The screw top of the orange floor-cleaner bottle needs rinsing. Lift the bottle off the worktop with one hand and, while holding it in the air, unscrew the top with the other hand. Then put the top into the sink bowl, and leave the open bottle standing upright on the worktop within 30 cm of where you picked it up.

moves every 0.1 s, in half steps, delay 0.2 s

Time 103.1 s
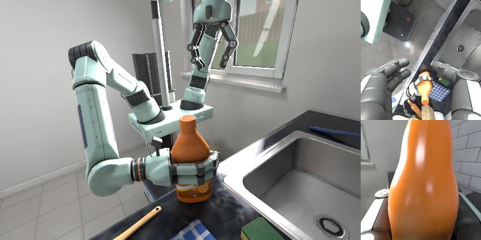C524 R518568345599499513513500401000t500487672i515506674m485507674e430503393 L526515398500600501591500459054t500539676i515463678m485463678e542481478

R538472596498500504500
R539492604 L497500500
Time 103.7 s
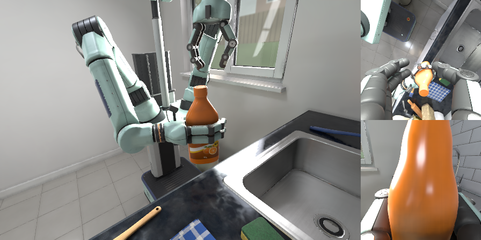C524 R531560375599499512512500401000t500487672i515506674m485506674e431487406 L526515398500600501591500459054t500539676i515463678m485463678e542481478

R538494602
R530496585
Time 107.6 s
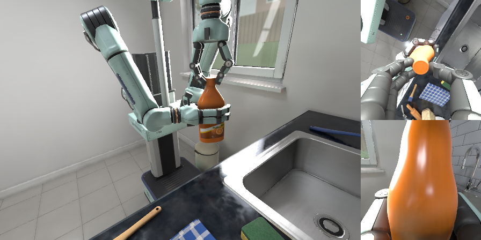C524 R540560400599500512512500401000t500487672i515506674m485506674e435481412 L525528397500600500591500459028t500528676i515475678m485481678e549481479

hold
Lt500478492i500518494m500517494
Lt500475490i500521493m500519492
Lt500472488i500523491m500521491
Lt500471487i500524491m500522490
L498498501500498500500m500522491
L498496501500490500500
L500496503499480498500
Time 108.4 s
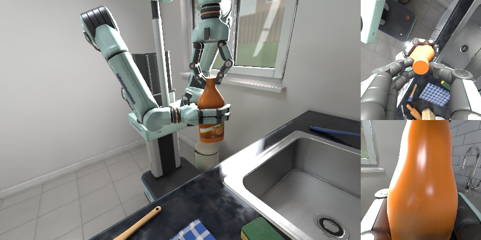C524 R540560400599500512512500401000t500487672i515506674m485506674e435481412 L525529397500600500591500459027t500528676i515475678m485481677e549481479

L501496502499470498500
L501496502500464500500e504502499
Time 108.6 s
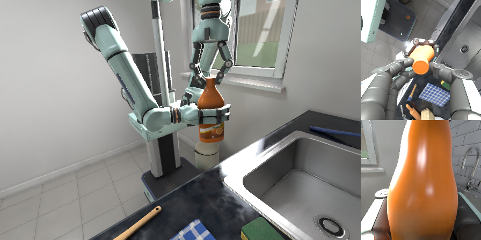C524 R540560400599500512512500401000t500487672i515506674m485506674e435481412 L525529397500600500593500464027t500528676i515475678m485481677e549481480

L501496502498460501500
L501498502500458500500
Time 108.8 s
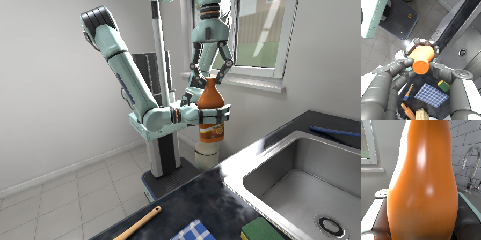C524 R540560400599500513513500401000t500487673i515505674m485506674e435482412 L525528397500600500596500474027t500528676i515476678m485481677e549481480

L501496502500454500500
L500496503500448500500
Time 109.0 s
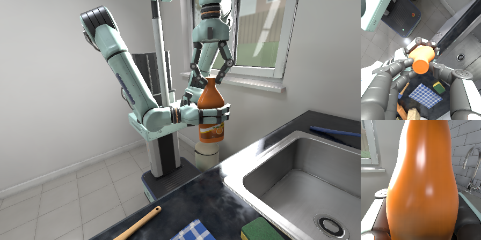C524 R541560400599500514514500401000t500487673i515505674m485506674e435482411 L525529397500600500599500487026t500528676i515475678m485483677e549481480

L501496502500440500500
L503496503500432500500
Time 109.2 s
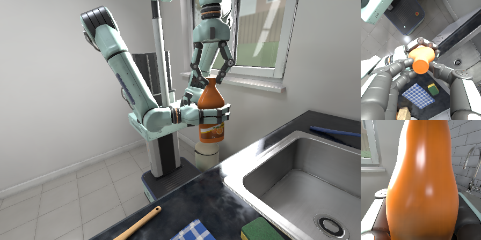C524 R540560400599500514514500401000t500487673i515505674m485506674e435482411 L525529397500600500600500502026t500527676i515475678m485483677e549481480

L501496504500422500500t500471488m500518492
L501496504500416500500
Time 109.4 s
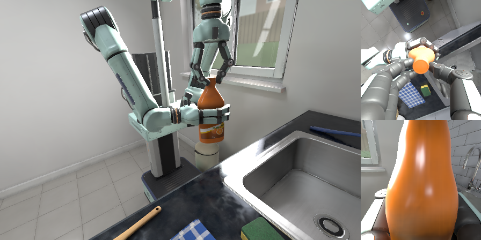C524 R540560400599500513513500401000t500487673i515505674m485506674e435482412 L526529397500600500597500524025t500527676i515475678m485484677e549480480

L501496504500414500500
L500496506500416500500
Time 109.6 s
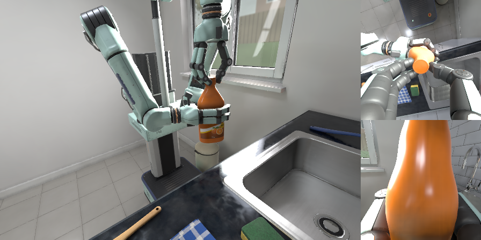C524 R540560400599500512512500401000t500487673i515505674m485506674e435481412 L526528397499600500586501551025t500527676i515475678m485484677e548480481

L500496506500416500500e500496506
L500496506500414500500
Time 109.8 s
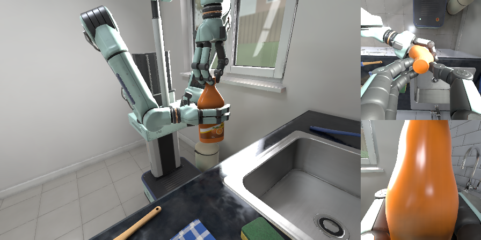C524 R540560400599500512512500401000t500487673i515505674m485506674e435481412 L526528397499600499566501575025t500527676i515475678m485484677e548479482

L500496506500414500500
R501498502 L497496505500416500500
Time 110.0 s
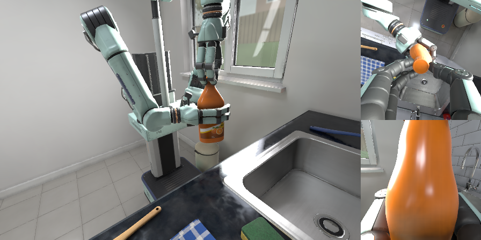C524 R540560400599500512512500401000t500487673i515505674m485506674e435481412 L526528397500600499540501592025t500527676i515475678m485484677e548479482

L495496507500416500500
L495496507501416502500
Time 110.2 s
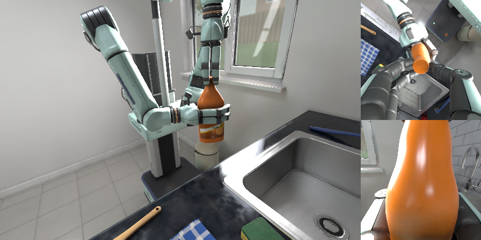C524 R540560399599500512512500401000t500487673i515505674m485506674e435481412 L527528398500600499509501600025t500527676i515475678m485484677e547478483

L497496505501416502500
L495496504501416502500
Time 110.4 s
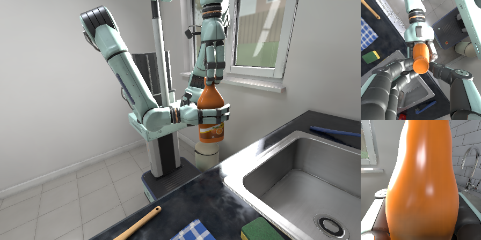C524 R540560399599499512512500401000t500487673i515505674m485506674e435482412 L526528398500600498478502598025t500527676i515475678m485484677e546477484

L494498505501416502500e493500501
L494496505501414502500e493500501
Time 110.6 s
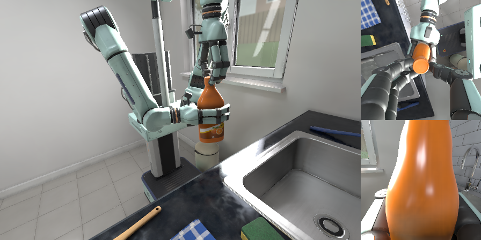C524 R540560399599500512512501401000t500487673i515505674m485506674e435481412 L526528398500600498449501586025t500527676i515475678m485484677e545476485

L494496505501414502500e490498501
L493496504501416502500e489496499
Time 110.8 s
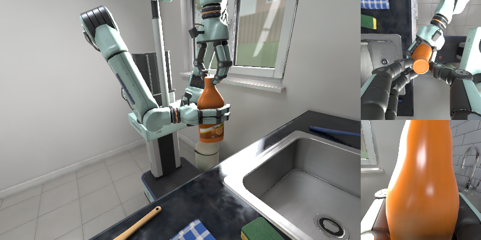C524 R540560399599500512512501401000t500487673i515505674m485506674e435482412 L526528399500600499425501566025t500527676i515475678m485484677e545476485

L494496502501416502500
L493496501501412502500
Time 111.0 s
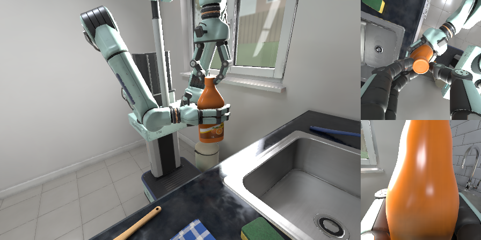C524 R540560399599500512512501401000t500487673i515505674m485506674e435481412 L526528399501600499408501539025t500527676i515475678m485484677e544476485

L493496501500412503500
L493496501498412501500
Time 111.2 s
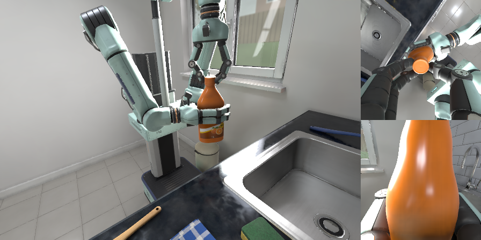C524 R540560399599500512512501401000t500487673i515505674m485506674e435481412 L525528399501600499400501509025t500527676i515475678m485484677e542475485

L496494501498412501500i500525490
L496494498500412503500
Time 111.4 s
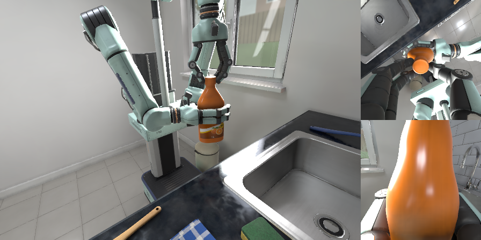C524 R540560399599500512512501401000t500487673i515505674m485506674e435481412 L525528399501600499403501476025t500527676i515475678m485484677e540475485

L496494498500412503500
L497492497498412501500
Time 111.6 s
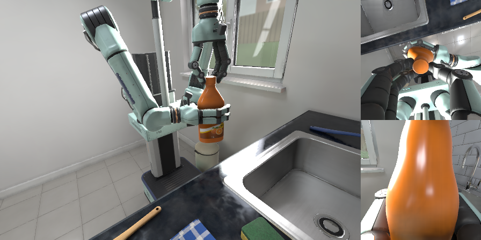C524 R540560399599501512512501401000t500487673i515505674m485506674e435481412 L525528399501600499416501446025t500527676i515475678m485484677e539475485

L497492497498410501500e492502497
L497492497498410501500
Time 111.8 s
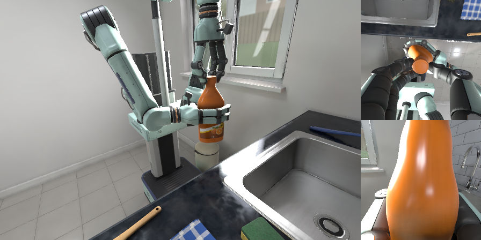C524 R540560399599501512512501401000t500487673i515505674m485506674e435481412 L524528399501600500437501422025t500527676i515475678m485484677e537475485

L499492498498410501500
L499492498498422501500
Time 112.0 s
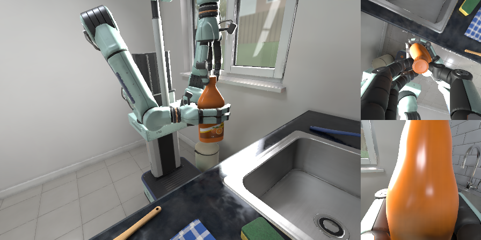C524 R540560399599501512512501401000t500487673i515505674m485506674e435481412 L524527398501600500466501406025t500527676i515475678m485484677e536475484

L500498497500440500500
L502500499500466500500
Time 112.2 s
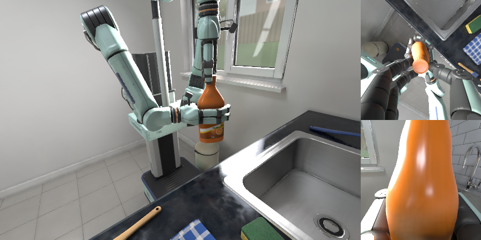C524 R541560400599500512512501401000t500487673i515505674m485506674e435482412 L524526398501600500498500400025t500527676i515475678m485484677e534475484

hold
L500500503t500474489i500524491m500516493
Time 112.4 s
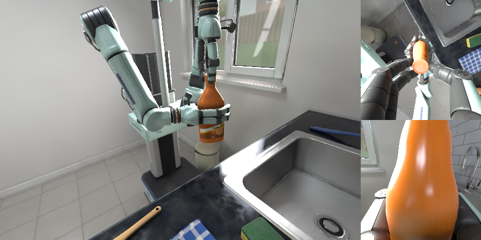C524 R541560400599500512512500401000t500487673i515505674m485506674e435482412 L524526397501600500517500402025t500527676i515475678m485484677e534475484

Lt500479492i500519493m500511495
Rt500519491m500487495 L501496502t500480493m500511496
